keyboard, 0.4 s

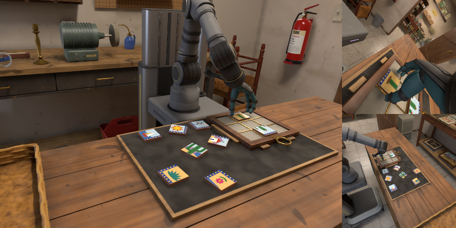R 249 318 763, 4 100 -8, 88 0 47, 60, tips 12 3 105, 17 75 105, 3 76 105. Base. Camera 372, 2 41 91, 100 -5 0

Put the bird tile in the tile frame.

> a34 r6 s13 i1 e25
